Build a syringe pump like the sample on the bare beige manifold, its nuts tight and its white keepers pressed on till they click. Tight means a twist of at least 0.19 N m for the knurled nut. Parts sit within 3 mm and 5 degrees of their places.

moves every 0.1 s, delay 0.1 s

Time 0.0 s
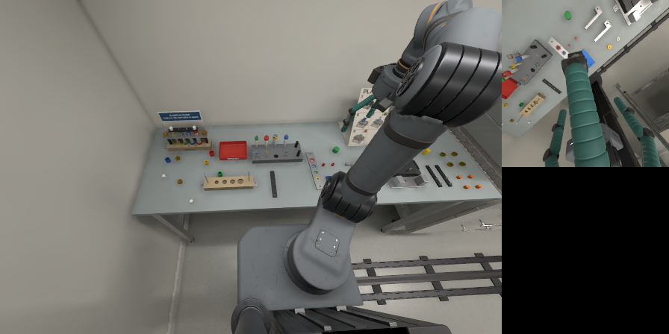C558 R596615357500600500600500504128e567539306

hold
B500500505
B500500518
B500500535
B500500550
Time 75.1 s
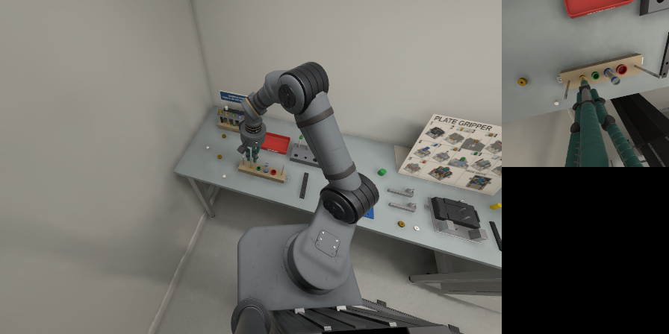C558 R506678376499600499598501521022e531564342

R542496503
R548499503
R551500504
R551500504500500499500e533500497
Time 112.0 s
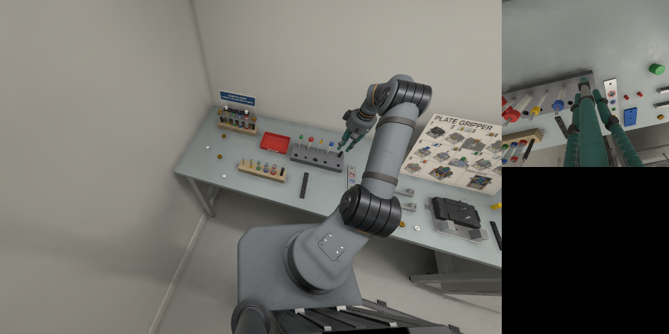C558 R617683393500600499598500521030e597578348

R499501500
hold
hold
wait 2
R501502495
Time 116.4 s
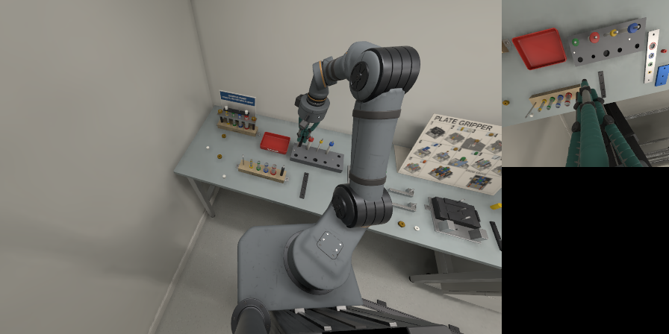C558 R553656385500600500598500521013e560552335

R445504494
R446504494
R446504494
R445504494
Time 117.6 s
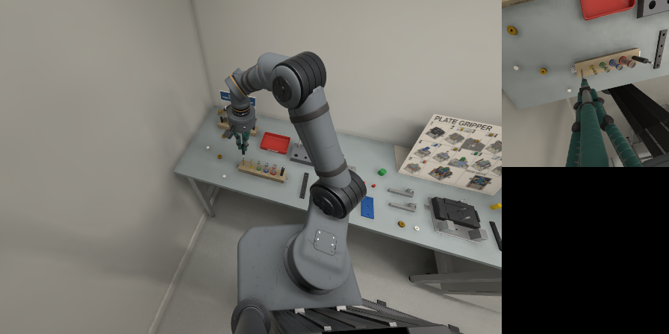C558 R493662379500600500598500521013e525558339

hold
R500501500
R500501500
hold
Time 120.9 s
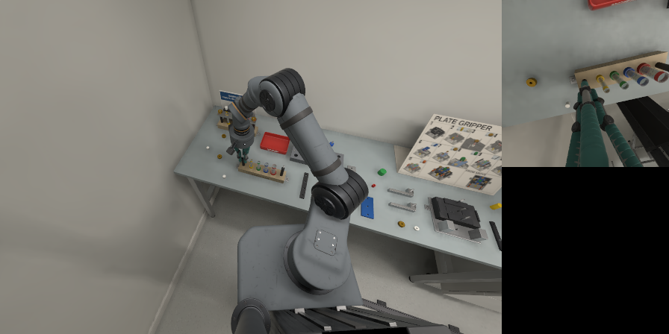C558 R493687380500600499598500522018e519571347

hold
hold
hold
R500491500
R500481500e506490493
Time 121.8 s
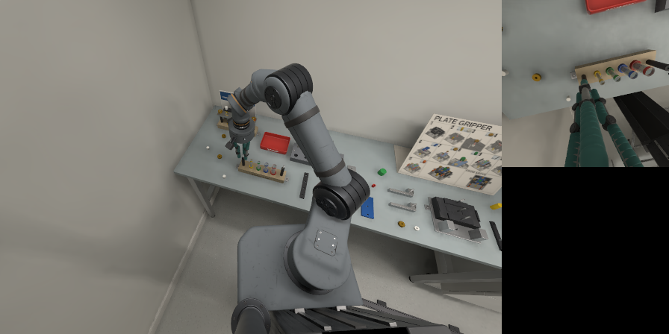C558 R493675380500600499598500522021e523564343

R521489496500492500540
R535493494500488500540
R545497492499486500540
R550501491499485500540
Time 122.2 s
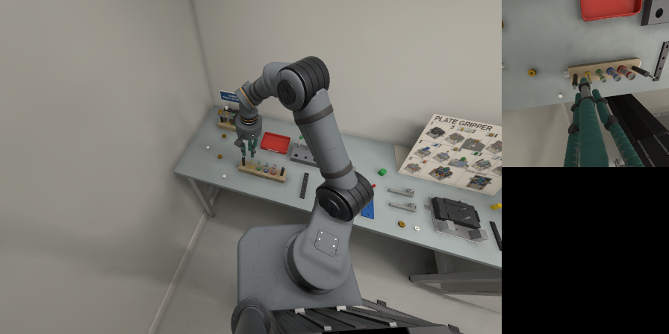C558 R502671378500600500594500533032e530560340

R551504490500484500534
R551505490500484499500
R551504490500484499500
R551504491500484500500
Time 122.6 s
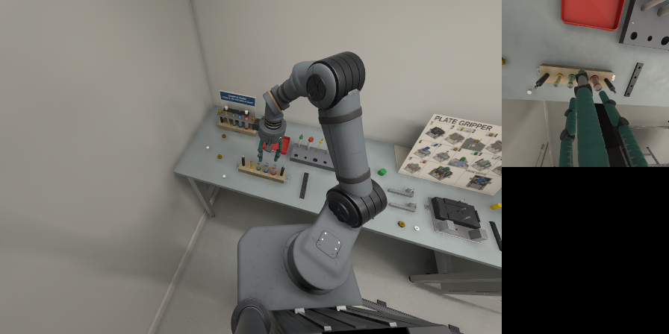C558 R524672373499600500584500555067e544556336

R551505491500484500500
R552505490499484499500
R551504490499484499500
R551504491500484499500
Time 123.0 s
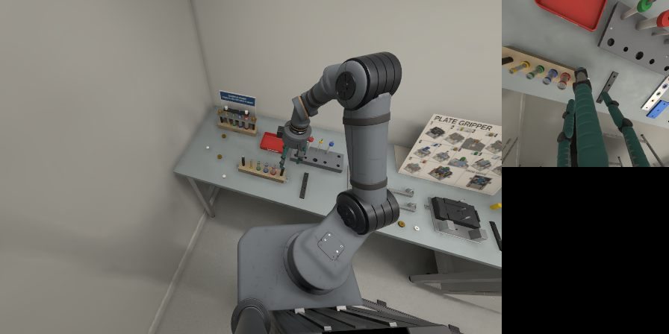C558 R550674368499600499565501576074e561554332

R552505491500484499500
R552505491500484500500
R551505490500484500500
R551504491500484499500
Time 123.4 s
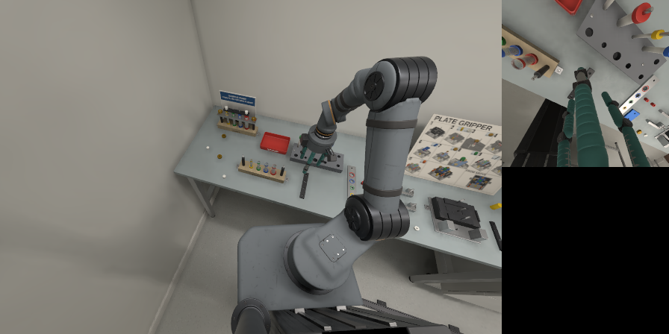C558 R572676364499600499545501590074e575555328

R551504491500484499500e531506489
R551505490500484499500
R552506490500484499500
R551507491500484499500
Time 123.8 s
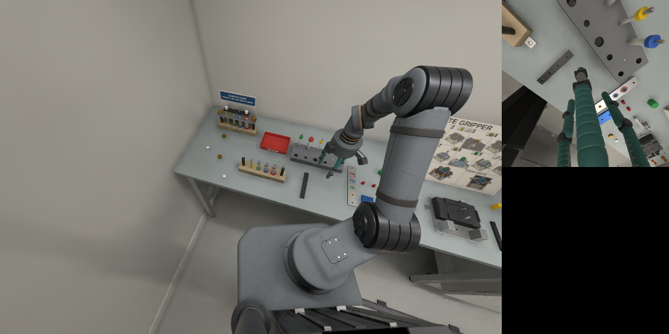C558 R592678360499600499524501597074e586557325

R550511491501484499500
R549514491501483499500
R547519491500484500500
R542525493500484499500
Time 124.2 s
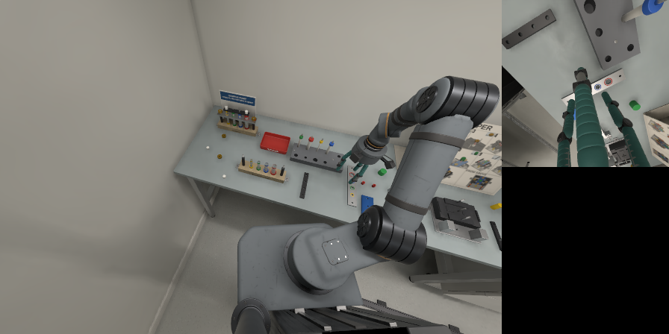C558 R617683355499600500496500600074e603564323

R530529495501486499500
R518528497501489499500
R508521499500494499500
R502513500500497499500
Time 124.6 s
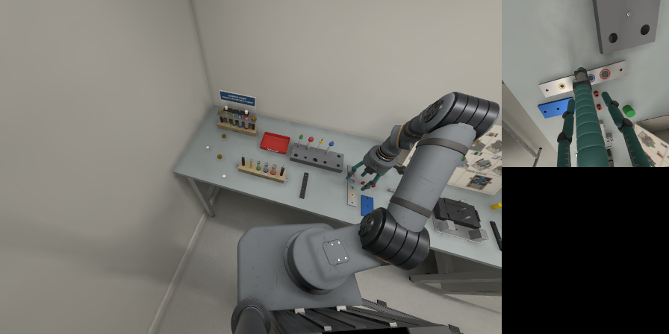C558 R628695352499600500477500597074e611573325

R500507501
R499503500
R499501500
hold
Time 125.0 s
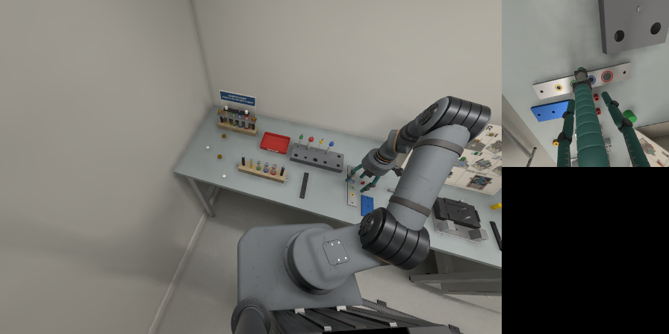C558 R628698352500600500476500597074e612574326

hold
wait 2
R498503499
R497506498501500499500
R498509498
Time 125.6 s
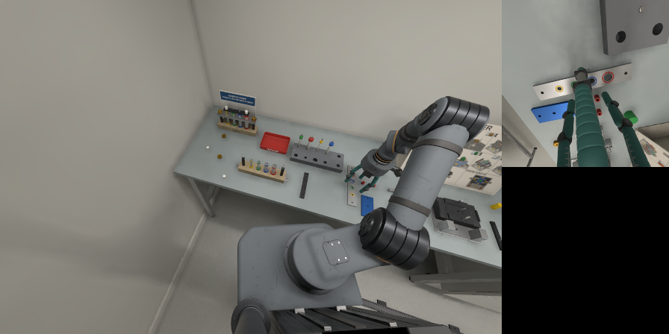C558 R628700352500600500476500597074e611575326

R500510499
R501507500
R500503500
R500501500
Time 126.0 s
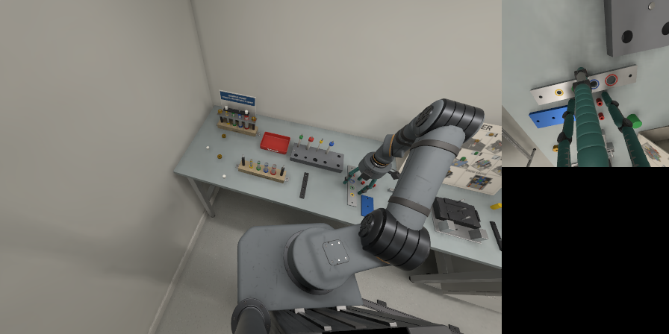C558 R627703352501600500476500597074e612577327

hold
hold
R500500500500500500475
hold
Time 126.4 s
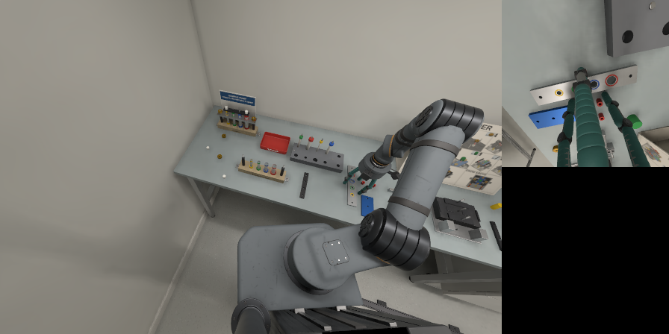C558 R628703352501600500476500597073e612577327

hold
hold
hold
hold
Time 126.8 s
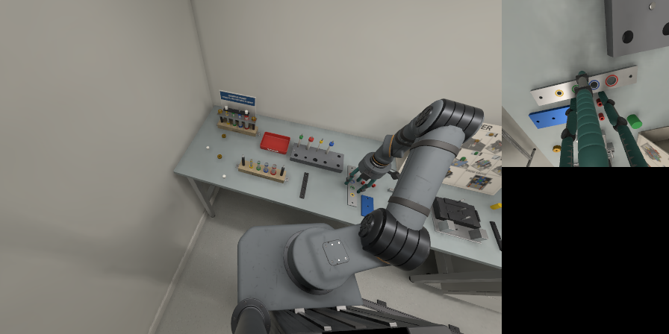C558 R628703352501600500476500597058e612577327

hold
hold
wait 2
R500494500500501500490
R499486500500503500500
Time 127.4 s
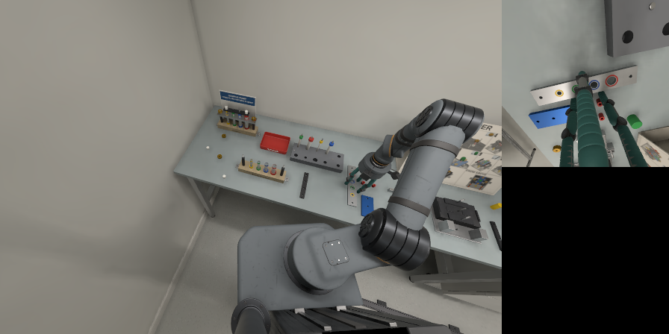C558 R627702352501600500476500597057e612577327

R492476501500508501500
R484469502500513501500
R472467504499516500500
R461469506499518500500
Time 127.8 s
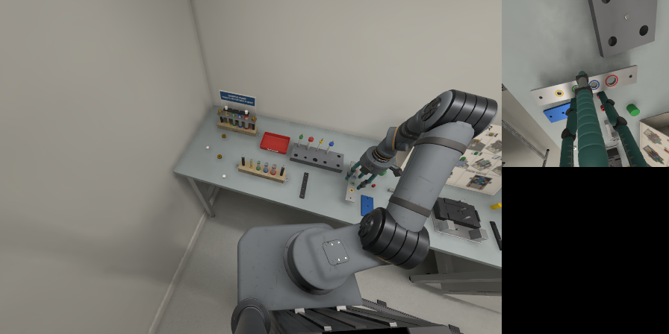C558 R623691352500600501491499600057e608569324

R454474508499519500500
R451479507499519501500e468484498
R450483507500519501500
R450486507500520502500
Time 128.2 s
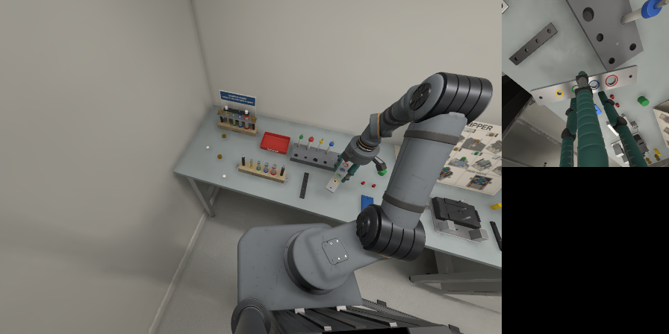C558 R603680356501600500520500598057e594559323

R448488507500520502500
R448489508499519501500
R448489508499519501500
R448489508500519501500
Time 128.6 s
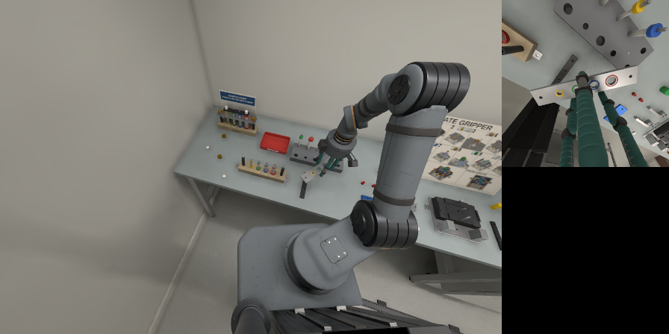C558 R577674360500600500552500586057e576553325

R448489507500519501500
R448489507500520501500
R448489508500520501500
R449489508500519501500
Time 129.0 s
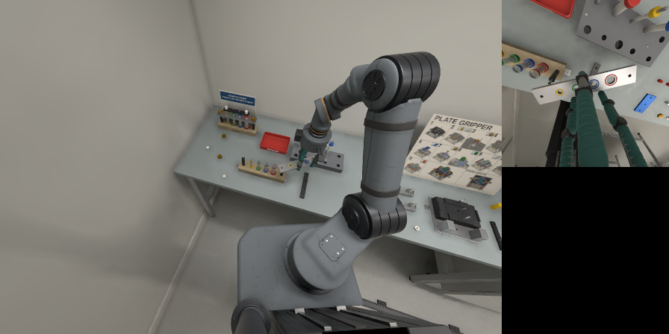C558 R554670364500600500575500566057e563550327

R448488508500519501500
R448488507500519500500
R449489507500519500500
R451490507500519501500
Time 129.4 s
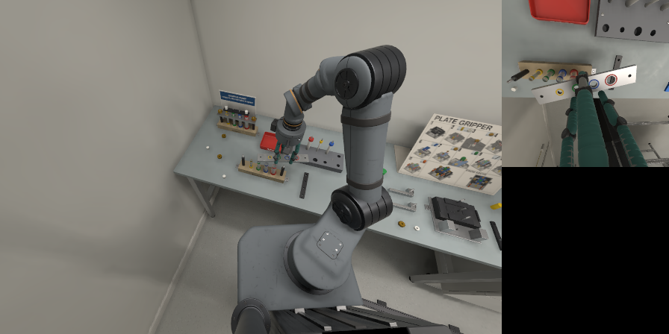C558 R534665367501600500589500545057e553550328

R457491507500516501500e478505505
R466493506500513501500
R479498503500508501500
R490502501500504501500
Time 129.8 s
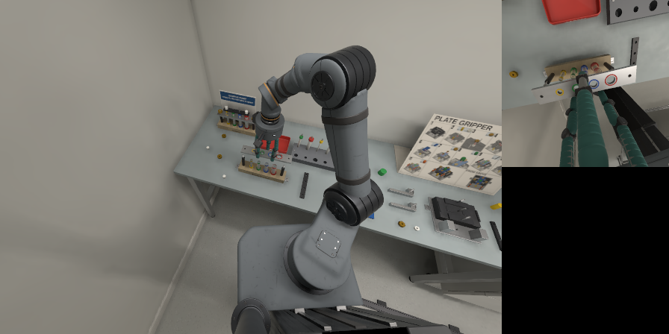C558 R517662370500600499597500523057e542551331

R497502501
R499501500
R500501500
hold
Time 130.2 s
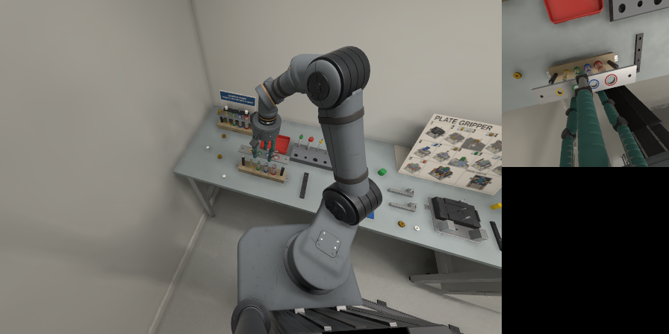C558 R515663370499600499598501521057e540552332

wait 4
R500500500
hold
hold
hold
R500506499501500500500
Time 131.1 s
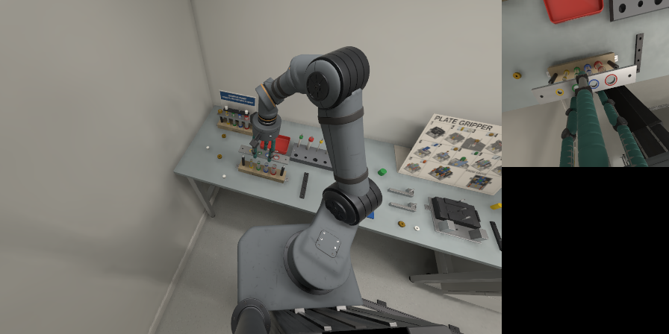C558 R516663370500600499598501521057e540552332

R500513499501500499500
R499516499
R498516500
R500513500
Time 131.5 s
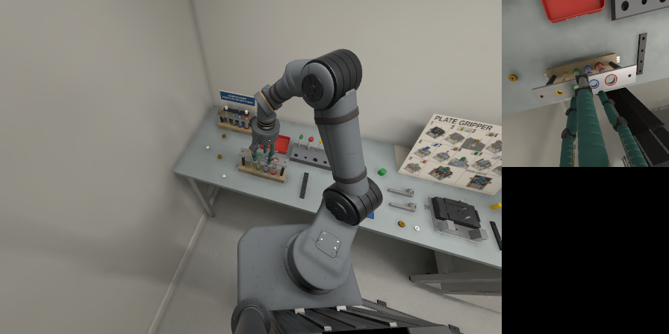C558 R515670370501600500598499521057e538555334

R501507500
R500504500
R500503500
R500503500
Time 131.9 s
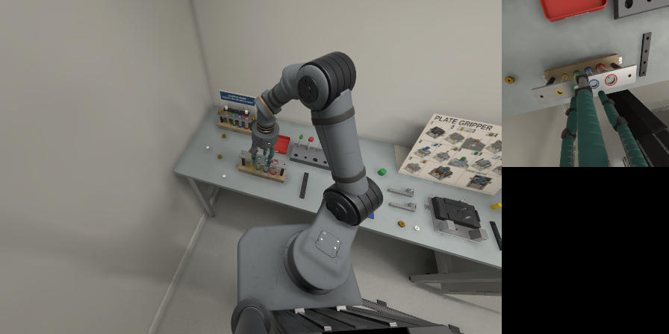C558 R515673370500600500598500521057e537556335

R500503500
R500503500
R500503500
hold
